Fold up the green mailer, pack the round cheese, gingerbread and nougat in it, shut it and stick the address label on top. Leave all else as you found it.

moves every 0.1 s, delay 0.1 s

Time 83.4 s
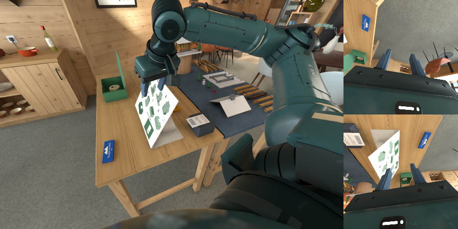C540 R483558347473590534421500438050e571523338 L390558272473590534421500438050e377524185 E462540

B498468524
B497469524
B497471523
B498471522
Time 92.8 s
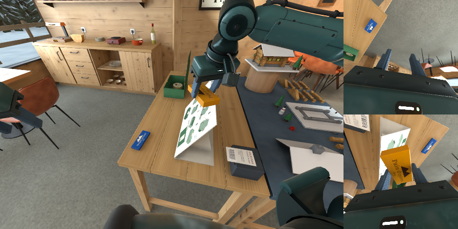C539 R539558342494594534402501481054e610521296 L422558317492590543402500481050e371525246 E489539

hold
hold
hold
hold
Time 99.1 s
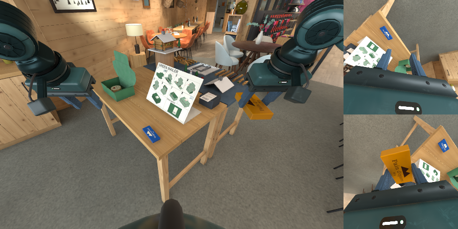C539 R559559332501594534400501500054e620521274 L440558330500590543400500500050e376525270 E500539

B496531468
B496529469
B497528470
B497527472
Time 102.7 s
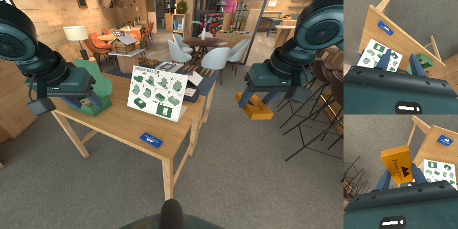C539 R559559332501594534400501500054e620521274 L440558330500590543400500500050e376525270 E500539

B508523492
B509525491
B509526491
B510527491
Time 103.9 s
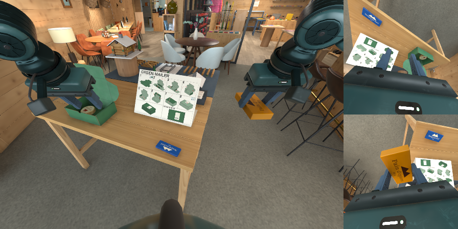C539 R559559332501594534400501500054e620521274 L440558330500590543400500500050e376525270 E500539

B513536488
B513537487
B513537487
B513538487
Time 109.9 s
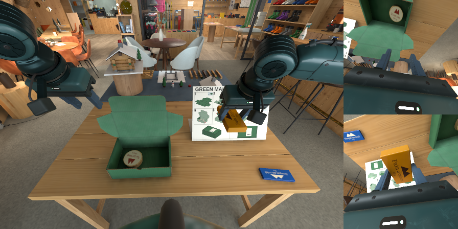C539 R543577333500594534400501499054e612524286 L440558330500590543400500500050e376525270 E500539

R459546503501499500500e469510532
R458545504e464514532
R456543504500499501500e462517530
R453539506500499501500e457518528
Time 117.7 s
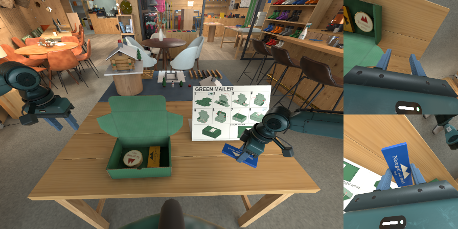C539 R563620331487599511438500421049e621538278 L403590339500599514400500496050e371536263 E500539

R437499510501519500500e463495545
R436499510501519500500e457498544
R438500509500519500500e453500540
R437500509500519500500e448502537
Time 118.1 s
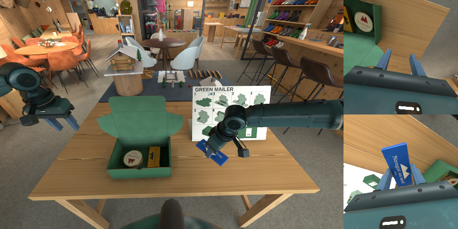C539 R534621335490599514419500442049e602537297 L403591339499599514400500496050e371536263 E500539

R437499510501519500500e445504532
R436499510501519501500e441503527
R437499509501519501500
R437498509501519500500
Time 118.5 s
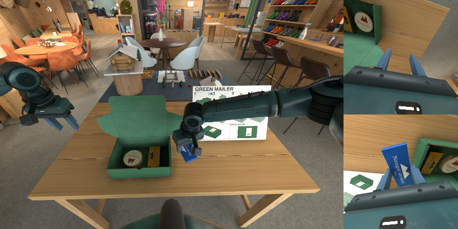C539 R506620339494598516405500467049e577539310 L403590339500599514400500496050e371536263 E500539

R436499509501519500500
R438502508501518501500e437509504
R454514507501513501500e448513499
R471528507501508501500
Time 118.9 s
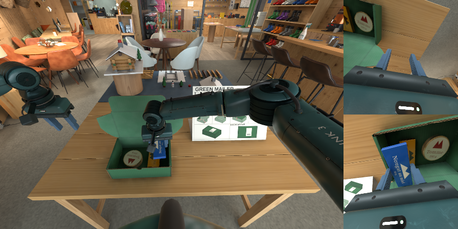C539 R481623342499598517400500493049e550544312 L403590339500599514400500496050e371536263 E500539

R487540506
R498543505
R502535503500500500500
R502522501500500500513
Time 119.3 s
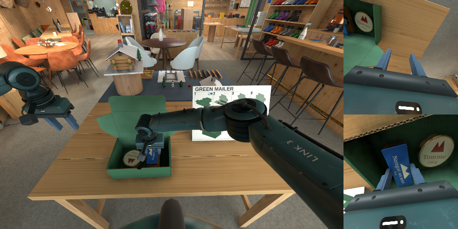C539 R477639344499598517400500496049e542555310 L403590339500599514400500496050e371536263 E500539

R501511500
hold
hold
hold
hold
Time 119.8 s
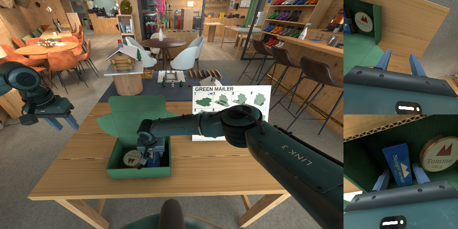C539 R478642344499598517400500496062e542557309 L403590339500599514400500496050e371536263 E500539

R500472495e505479505 L505499507500513500500
R502445490500499499488e515461507 L511499514500525500500
R509439490499493499500e520460507 L514498517500529499500
R518446493498486498500e526464504 L513498516501529499500
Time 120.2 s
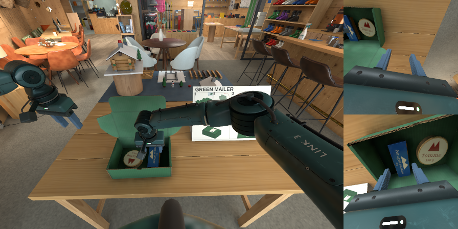C539 R479624341499598517400500491050e548545312 L407590344504599513404501526050e373535268 E500539

R527449497497477496500 L512499516501529499500
R533450499496470495500 L512498516501530499500
R536453501495468495500 L513499516500530500500
R535457504495468496500 L513498515500529500500
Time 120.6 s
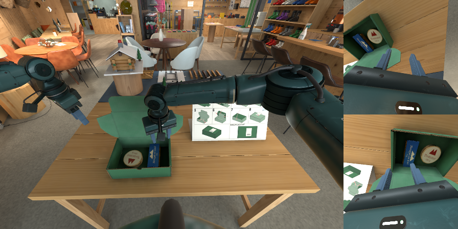C539 R492602341499599513412505453050e563532311 L413589351511599510425502566050e377535276 E500539

R532464510496467497500e528484494 L513499515501530499500
R527472518497467499500e523490494 L512499516501530499500
R522481528498467503500e519500496 L512499516501530499500
R518490535498468506500 L512498514501527499500
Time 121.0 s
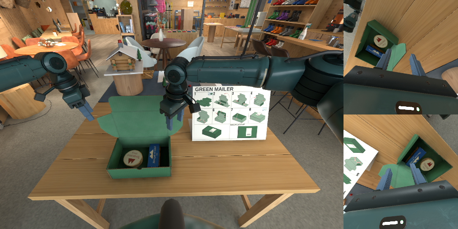C539 R505589349494599508445503416050e574528309 L418589358516599504461502592050e384536284 E500539

R515496537499470506500 L507499509501517500500
R511499535499473506500
R506500523500482504500
R503500512501491502500
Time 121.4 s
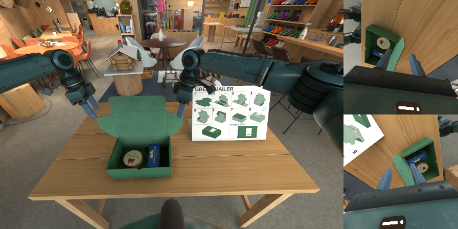C539 R510589363484599502480498402050e573534310 L420589360517599503476502597050e386536287 E500539

R501500504
R501500501500499500500
R500500500
hold
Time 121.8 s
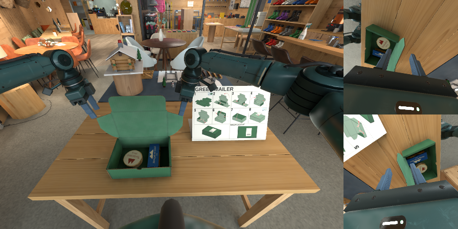C539 R510589364483599502483499401050e573534310 L420589360517599503476501597050e386536287 E500539

R499502500 L500502500
R499513501 L502512501
R498525502 L504523502
R497530502e497512501 L505529502
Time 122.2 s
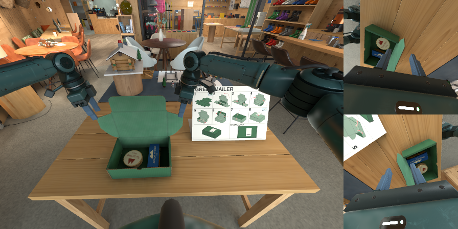C539 R510594364483599502483499401050e572537311 L421594360517599503476501597050e386538288 E500539

R496527502500500500460e497510500 L504527502500500500460
R497516500500500500460 L502516500500500500460
R499505499500500500460 L501505499500500500460
R500501498501500500464 L501501497500500500460
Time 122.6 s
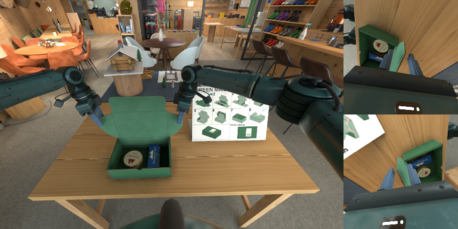C539 R509602364483599501483498401027e571541311 L422602360517599502476502597032e387541288 E500539

R500500498
R500499498 L500500498
R500499498 L500500498
R501500499
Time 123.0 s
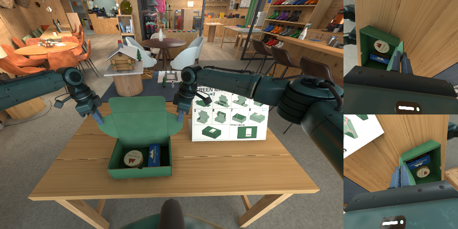C539 R508602363483599502483499401002e572541311 L422602359517599503476502597003e386541288 E500539

hold
hold
R499500491500517500500 L501500490500483500500
R497500482501534500500 L504500481501466500500
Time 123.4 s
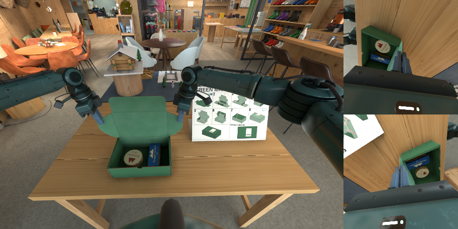C539 R508602361483599504473499404002e574540310 L423602358516599505466501594002e385541286 E500539

R495501480502539500500e511490497 L507500479502461500500
R493501483501539500500e502488499 L509500483501461500500e490495486
R491501486501540500500 L511501486501460499500e495494493
R490502488502540500500 L513501488501460499500
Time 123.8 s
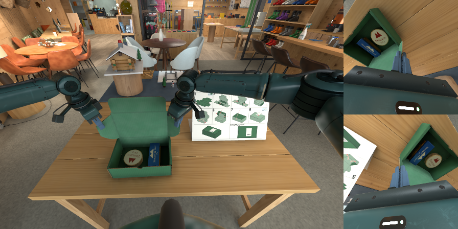C539 R504602354488598515425501434002e576535310 L427602350510598516420498560002e379539279 E500539

R488503489503540500500 L514502489502461499500
R488503491504539501500 L515503490504461498500
R489504492505536502500 L514504492505465498500
R491505493507531502500 L512505493506470497500
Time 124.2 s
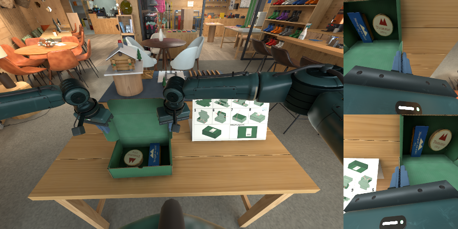C539 R498603349495597526401500483002e569534311 L434603346501597526400499509003e380539280 E500539

R494508492510523501500 L508507491509478498500
R498510491513515501500e493495500 L504510489512485499500
R502513489516508500500 L500513487515492499500e490506486
R504516488519504499500 L498517486518496500500
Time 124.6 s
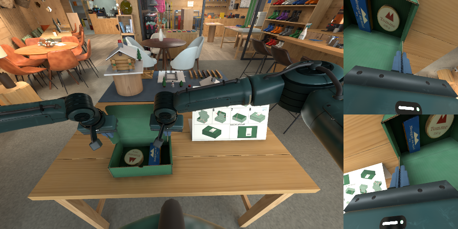C539 R495606344498590544400496504002e566532311 L437605342497589545401502488003e377541277 E500539

R505518488520503499500 L497519485519498500500
R505519489520503499500 L497520485518498500500
R505520490519503499500 L497522487518498500500
R505520492519503499500 L497523488518498500500
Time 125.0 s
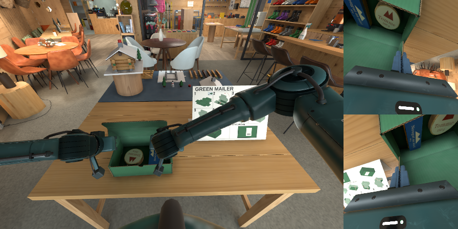C539 R495613338497572570400493503002e561537312 L438613336496571571401505489003e374549270 E500539

R504521493519502499500 L497523489517498500500
R504518495517502500500 L497521491514498500500
R504511498510503500500 L497514494507498499500
L497507497501499499500
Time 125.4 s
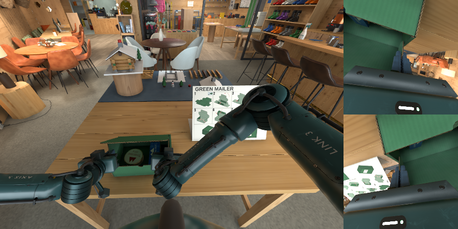C539 R495621335496553585400491501002e553547312 L438619333495552585401507490003e375558269 E500539

hold
hold
L500500500500500500500
hold
hold
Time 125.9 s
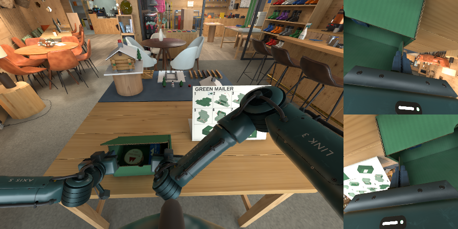C539 R495621335497553585400491501002e553547312 L438619333495552585401506491002e375558269 E500539

hold
R503501502 L500500500500500500500
hold
hold
hold
L500500500500500500500
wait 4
L500500500500500499512
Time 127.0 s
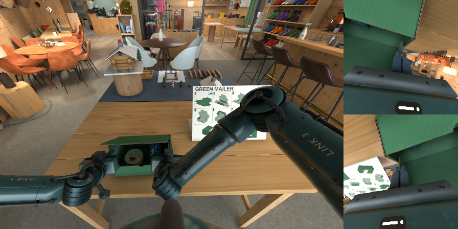C539 R495621335497553585400491502002e553547312 L438619333495552585400505492002e375558269 E500539

hold
hold
hold
L499498495499498499514
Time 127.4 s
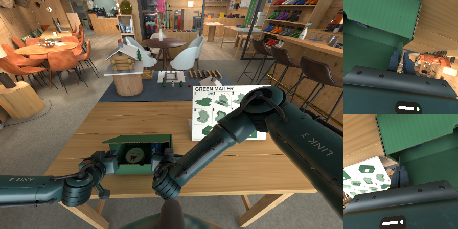C539 R496621335498553585400492503002e553547312 L438619333496552585401506492014e375558269 E500539

L498494484498497498500
L498491476499498498500
L499488475
L489488478
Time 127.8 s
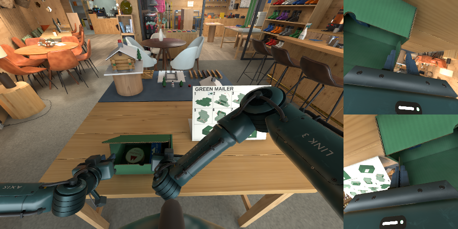C539 R496621335498553585400492503002e553547312 L438615324495553585401508489028e372557264 E500539

L466490482
L451494491499501501472
L450497505498504502500
L462499519496509506500
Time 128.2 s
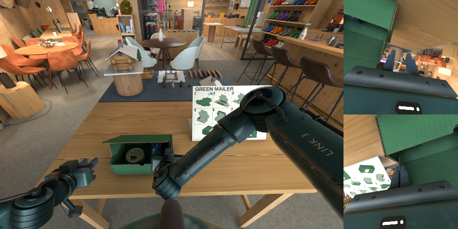C539 R496621336498553585400492503002e553547312 L420612321496554584401506491019e365547241 E500539

L482500529492517512500
L497499537490522515500
L503498542489524516500
L504499543489524517500
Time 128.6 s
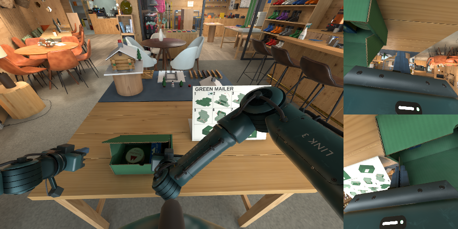C539 R496621335498553585400492503002e553547312 L416612336507566575403486521000e366546243 E500539

L504499544489524517500e508497544
L504499543489524517500e511492547
L504498542489524517500
L506500539488524517500
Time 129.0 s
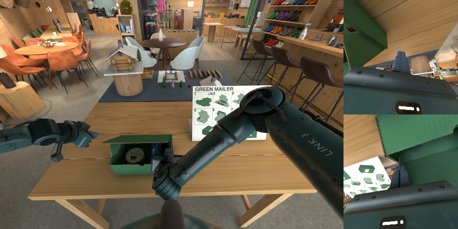C539 R496620335498553585400492503002e553547312 L417611355513579560423470557000e370544263 E500539

L511501534488525517500
L522505528490524516500
L538511524491520515500
L551516519492517513500e543500549
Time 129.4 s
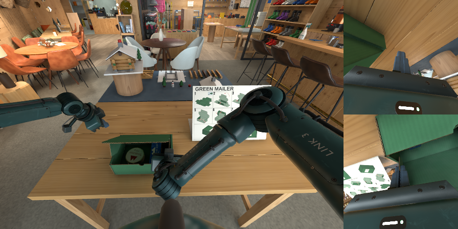C539 R496621335498553585400492503002e553547312 L427614368510590542455467583000e384541285 E500539

L557518512493516512500e546500543
L558519506494515511500e548503538
L559519505494514510500e552506534
L553522503494513509500
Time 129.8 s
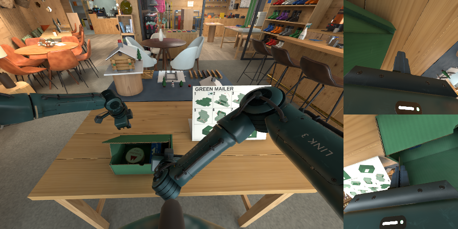C539 R496620335498553585400492503002e553547312 L453622372503595530482471594000e406542303 E500539

L537530499496509507500
L523530496498506504500
L511519497499503502500
L505508499
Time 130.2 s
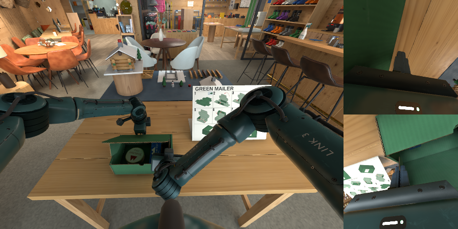C539 R496620335498553585400492503002e553547312 L465633371499597526494474596000e418549308 E500539

hold
hold
hold
R500500500500500500512
L500501500
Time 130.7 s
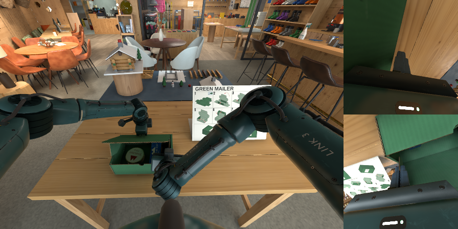C539 R496620335498553585400492503002e553547312 L465634371499597525494475597000e418549308 E500539

R500500500
L500501500
R500497496499501500514 L501502500501501500500
R500491486 L503505501501502500500
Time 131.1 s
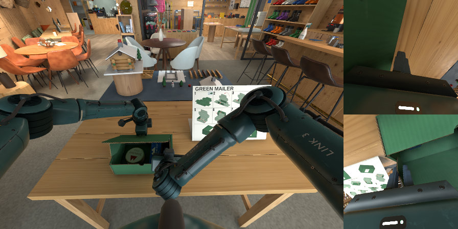C539 R496620335499553585400492503018e553547312 L465634371499597525494475597000e418549308 E500539

R500487478500500499500 L505508503501502500500
R500486476e495496500 L506509503501503500500
R510487479e503492501 L504509503
R531490484e519488501 L502510502501501500500
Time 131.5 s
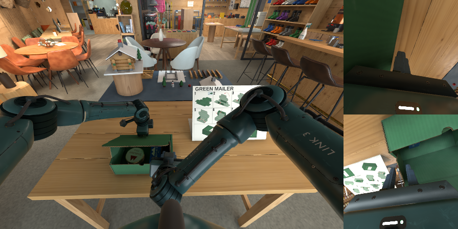C539 R496615326499554584400492503028e553545312 L467636372500597525498475597000e421551308 E500539

R548494491e536489500 L501512502
R555497497e551492497 L500512502
R545500497495500499532e554497493 L499512502
R520501492485499498500e537490492 L499510502
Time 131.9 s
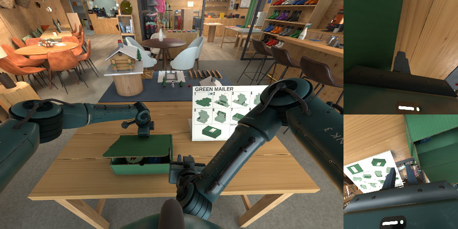C539 R517612322499554584400492504028e572541311 L467640373500597525499476597000e422554308 E500539

R501500488477498498500e522480493 L499509502
R494499486475498497500e514480494 L499508502
R494499486475498497500e513481495 L499507503
R495499486476498498500e510485494 L499509503
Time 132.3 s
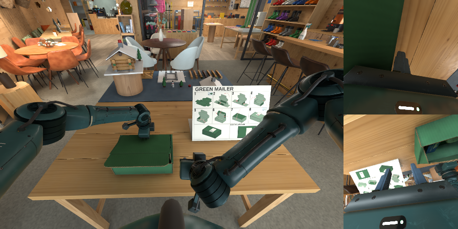C539 R518612317499578562400498502060e581533308 L468642373500597524499476597000e423555309 E500539

R496498490482499499500e508489496 L499507503
R497499494489499499500
R499499498495499500500
R500500499498500500500
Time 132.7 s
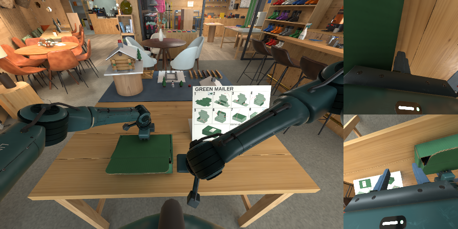C539 R516611313500590543400500499060e583530307 L468643373500597525499475597000e424556309 E500539

hold
hold
hold
hold
R477503499494500500515 L499504502
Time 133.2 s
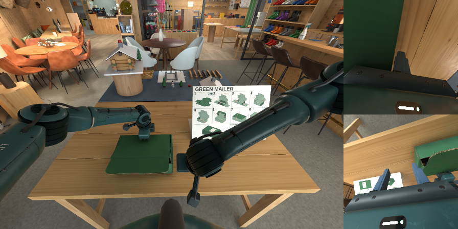C539 R516611313500591542400500500060e583530307 L468643373500597525499475597000e424556309 E500539

R453505496488499500500 L499505502
R443506495486499500500e452508512 L499506502
R444506495486499500500e450508508 L498507503
R445508496488499500500 L498506503
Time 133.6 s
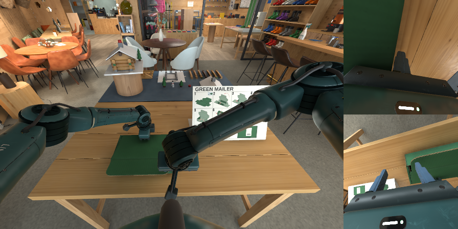C539 R498613311500596527400500499075e563534312 L468644373500597525499475597000e424557309 E500539

R446512499489500500500 L498506503
R448517502491500500500 L498506503501499500500
R452522504492500501500
R472530504 L499505503
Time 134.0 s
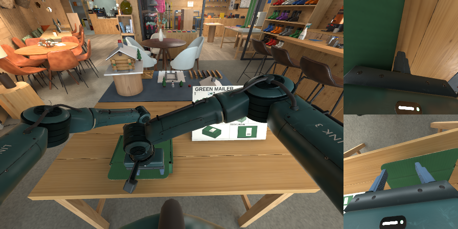C539 R474619310501599511400501498075e543544311 L467645374500597524498476597000e425557309 E500539

R491537503e487522496
R500539503e494519497
R501539503e496519497
R502540501502499500500
